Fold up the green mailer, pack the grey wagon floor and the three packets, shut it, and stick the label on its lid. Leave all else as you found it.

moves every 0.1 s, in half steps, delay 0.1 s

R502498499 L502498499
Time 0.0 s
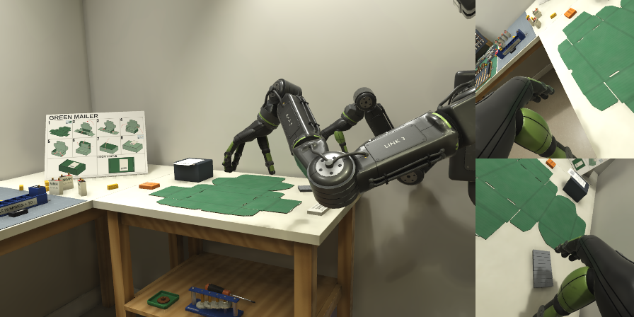C511 R575562591500600500412500547096t515488623i521606624m504606625r487607622l472604602e642572589 L505554519500600500589500454096t515512623i521394624m504394625r487393622l472396602e544544444

E508501
E529504
E560509
E593513
E621517
E640520
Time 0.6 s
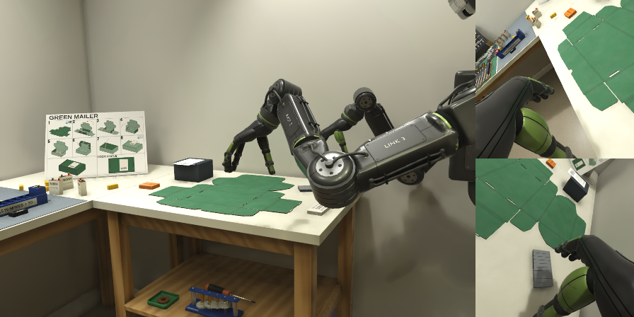C511 R575562591500600500412500547096t515488623i521606624m504606625r487607622l472604602e642572589 L505554519500600500589500454096t515512623i521394624m504394625r487393622l472396602e544544444

E649521
E646521
E633519
E610516
E579511
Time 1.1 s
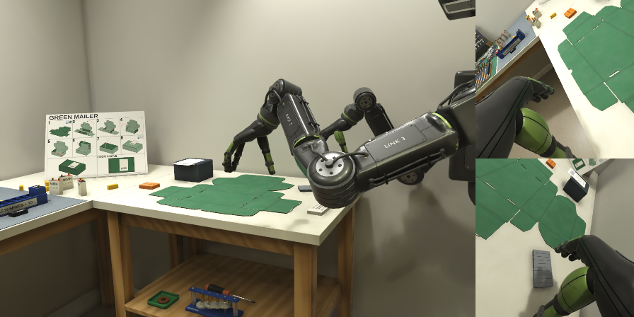C511 R575562591500600500412500547096t515488623i521606624m504606625r487607622l472604602e642572589 L505554519500600500589500454096t515512623i521394624m504394625r487393622l472396602e544544444

hold
hold
hold
hold
hold
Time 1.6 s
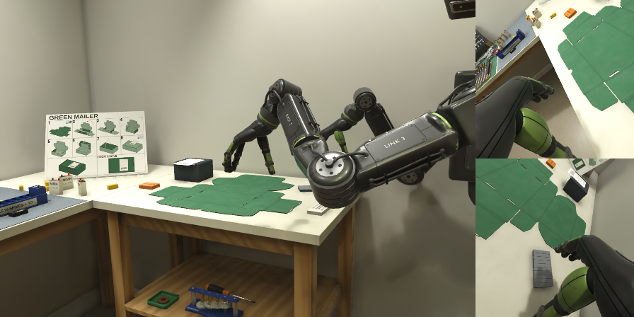C511 R575562591500600500412500547096t515488623i521606624m504606625r487607622l472604602e642572589 L505554519500600500589500454096t515512623i521394624m504394625r487393622l472396602e544544444

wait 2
E497501
E481504
E453508
E421513
E390518
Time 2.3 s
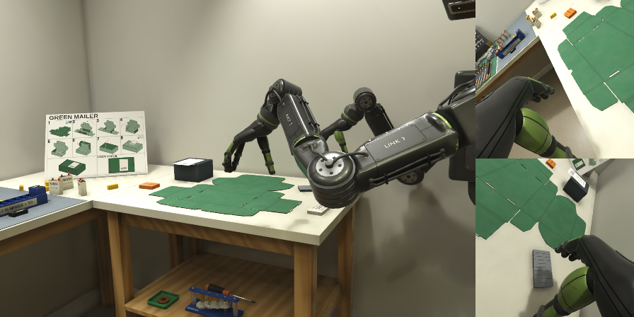C511 R575562591500600500412500547096t515488623i521606624m504606625r487607622l472604602e642572589 L505554519500600500589500454096t515512623i521394624m504394625r487393622l472396602e544544444

E367522
E354525
E352525
E361523
E379520
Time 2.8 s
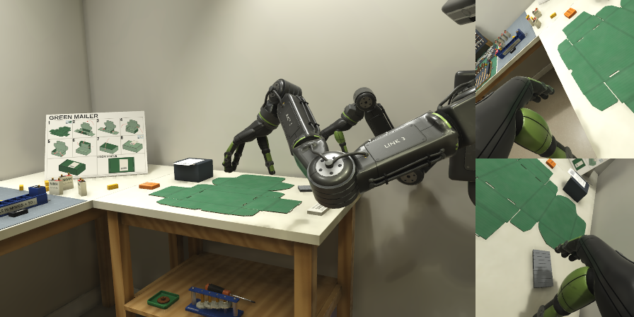C511 R575562591500600500412500547096t515488623i521606624m504606625r487607622l472604602e642572589 L505554519500600500589500454096t515512623i521394624m504394625r487393622l472396602e544544444

E408515
E443510
hold
hold
hold
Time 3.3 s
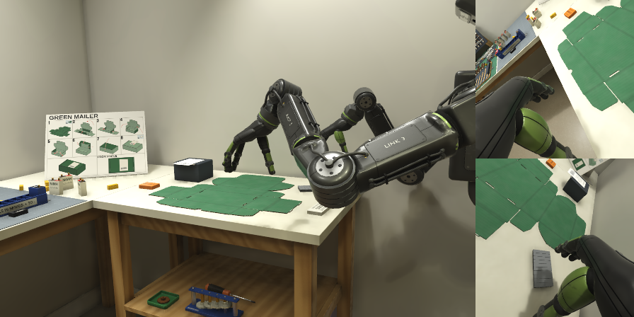C511 R575562591500600500412500547096t515488623i521606624m504606625r487607622l472604602e642572589 L505554519500600500589500454096t515512623i521394624m504394625r487393622l472396602e544544444

hold
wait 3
E510501
E532504
E562508
E593512
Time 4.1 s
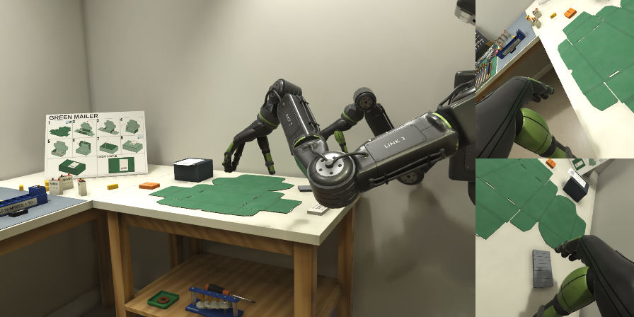C511 R575562591500600500412500547096t515488623i521606624m504606625r487607622l472604602e642572589 L505554519500600500589500454096t515512623i521394624m504394625r487393622l472396602e544544444

E620515
E641518
E653519
E657520
E652519
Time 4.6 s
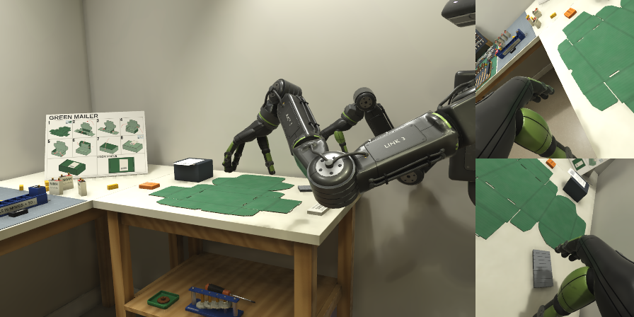C511 R575562591500600500412500547096t515488623i521606624m504606625r487607622l472604602e642572589 L505554519500600500589500454096t515512623i521394624m504394625r487393622l472396602e544544444

E638518
E616515
E587511
E553507
hold
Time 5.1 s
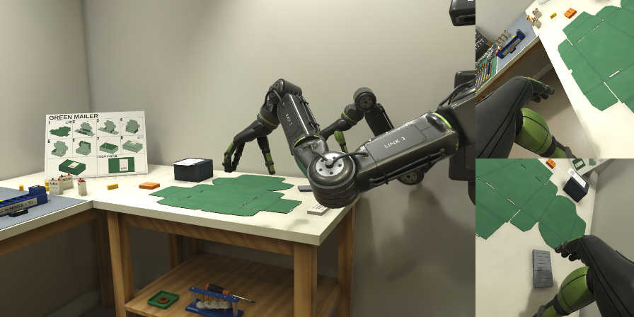C511 R575562591500600500412500547096t515488623i521606624m504606625r487607622l472604602e642572589 L505554519500600500589500454096t515512623i521394624m504394625r487393622l472396602e544544444

hold
hold
hold
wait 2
L521504466498500485500
L538510433495498473500
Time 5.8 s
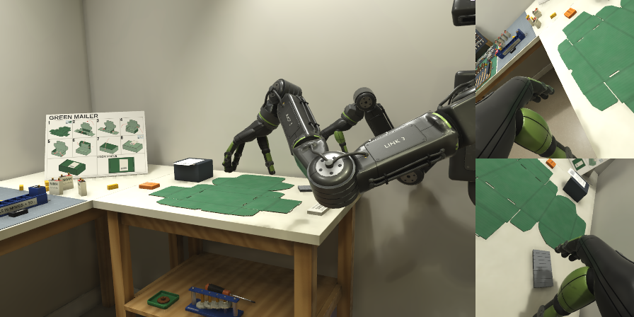C511 R575562591500600500412500547096t515488623i521606624m504606625r487607622l472604602e642572589 L506554518502600500589498453096t515512623i521394624m504394625r487393622l472396602e545544442

L545512422493498467500e505498445
L546512424493498467500e501476431
L544512423492498465500e501460419
L544512423492498465500e505454419
L543512426494496464500e511460424
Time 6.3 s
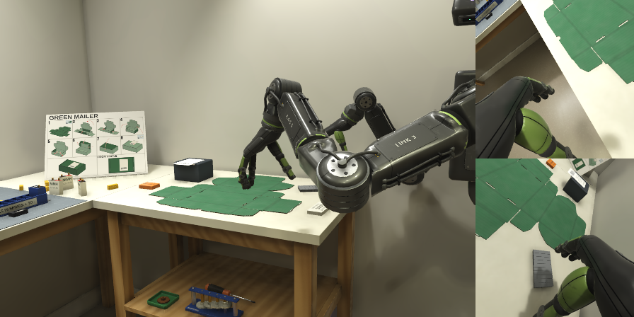C511 R575562591500600500412500547096t515488623i521606624m504606625r487607622l472604602e643572589 L519558497532595494584469456096t515512623i521394624m504394625r487393622l472396602e546538423

L544514427494496464500e516464431
L544514427492498465500e520476438
L542512428493498467500
L544514427493498467500
L544514427493498467500
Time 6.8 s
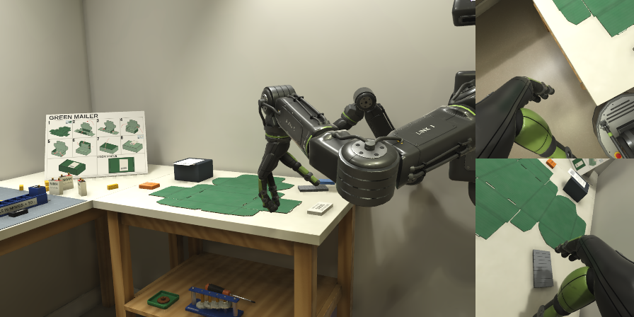C511 R575562591500600500412500547096t515488623i521606624m504606625r487607622l472604602e642572589 L532561477561579490571441461096t515512623i521394624m504394625r487393622l472396602e552532406

L544516427492498465500
L544516427494498464500
L546516426493498467500
L547516425493498467500
L547516425493498467500
